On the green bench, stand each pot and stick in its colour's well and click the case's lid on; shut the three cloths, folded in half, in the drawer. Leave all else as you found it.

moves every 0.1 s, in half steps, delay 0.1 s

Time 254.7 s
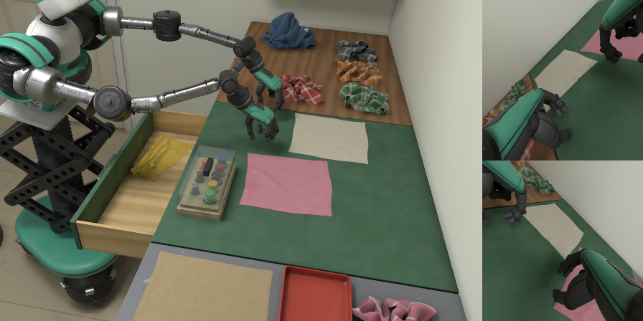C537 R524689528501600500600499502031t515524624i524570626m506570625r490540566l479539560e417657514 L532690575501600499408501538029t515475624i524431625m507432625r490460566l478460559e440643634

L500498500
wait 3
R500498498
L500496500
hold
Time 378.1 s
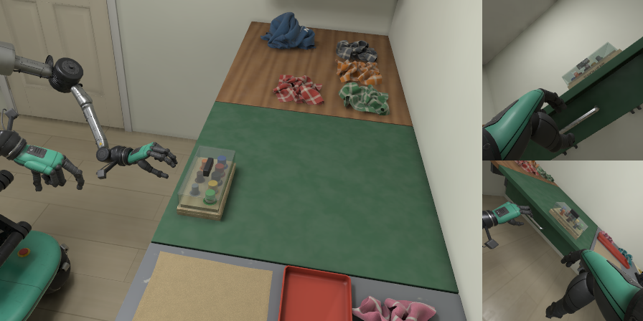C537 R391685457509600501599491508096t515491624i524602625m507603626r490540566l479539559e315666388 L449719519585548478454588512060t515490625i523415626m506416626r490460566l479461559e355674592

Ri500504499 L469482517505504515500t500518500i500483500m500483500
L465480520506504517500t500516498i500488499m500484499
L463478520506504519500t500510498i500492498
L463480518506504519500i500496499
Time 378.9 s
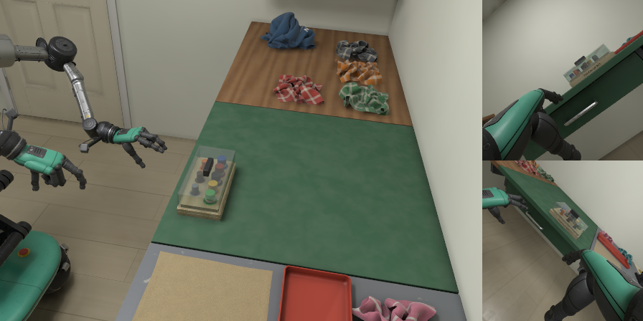C537 R391685457509600501599491508096t515488623i524606624m507606625r490540566l479539559e315666388 L435713526570568479435573521096t515512623i524395624m506394625r490460566l479461559e347663608

L465480518506504519500
L465482518504504520500
L467482517504504518500
L470486515505504515500
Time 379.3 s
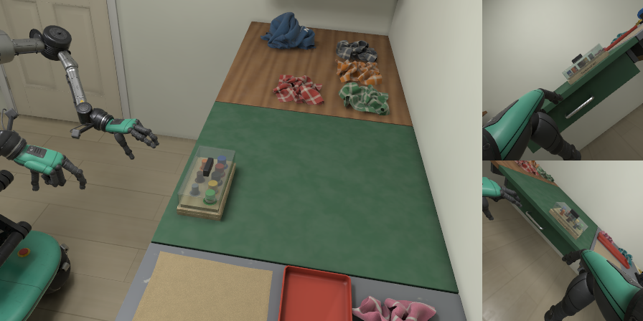C537 R391685457509600501599491508096t515488623i524606624m507606625r490540566l479539559e315666388 L426709530558579480426562526096t515512623i524394624m506394625r490460566l479461559e340655616

L480490511505504511500
L489494506
L497496503501500504500
hold
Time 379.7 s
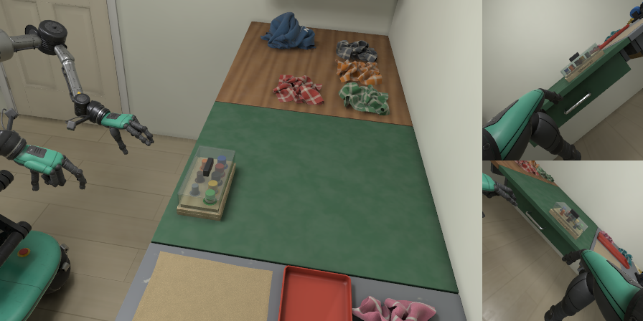C537 R391685457509600501599491508096t515488623i524606624m507606625r490540566l479539559e315666388 L423708532554582480423557528096t515512623i524394624m506394625r490460566l479461559e338653618

hold
hold
hold
hold
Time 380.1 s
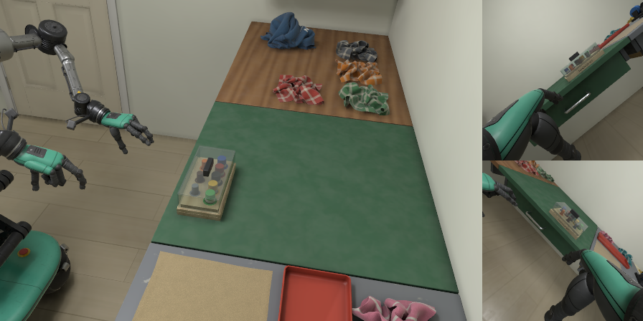C537 R391685457509600501599491508096t515488623i524606624m507606625r490540566l479539559e315666388 L423707532553582481423557528096t515512623i524394624m506394625r490460566l479461559e338652618

hold
hold
hold
hold
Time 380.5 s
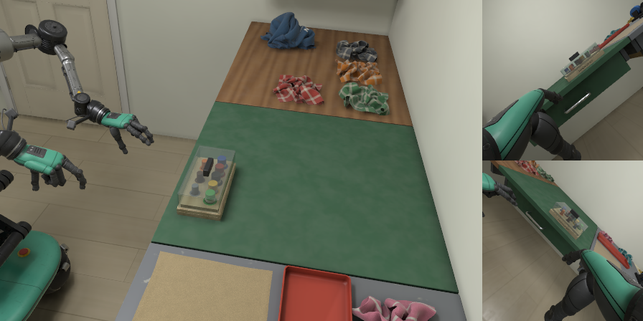C537 R391685457509600501599491508096t515488623i524606624m507606625r490540566l479539559e315666388 L423707532553582481423557528096t515512623i524394624m506394625r490460566l479461559e338652618

hold
hold
hold
hold
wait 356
done
